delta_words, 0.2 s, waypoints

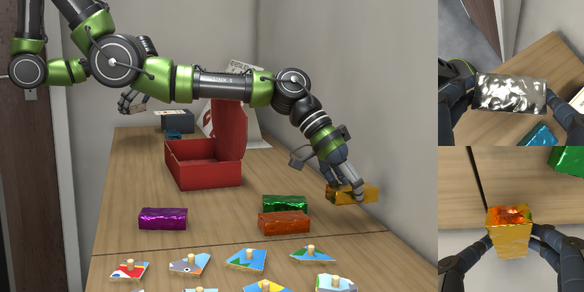R 267 320 851, 48 87 12, -25 0 97, 41, tips 0 -30 145, 12 29 146, -12 29 147. L -298 271 1538, -44 87 24, 49 0 87, 88, tips 0 52 146, 12 -53 146, -12 -53 147. Base. Camera 394, 0 26 97, 100 0 0

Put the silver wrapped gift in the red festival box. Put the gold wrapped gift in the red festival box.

R right 0 tipaway 0 close 14t500507499i500494499m500493499 L right 63 up 14 near 82 tipaway 3 cw 16 tipright 3 close 14t500494501i500507500m500506500 B500500500
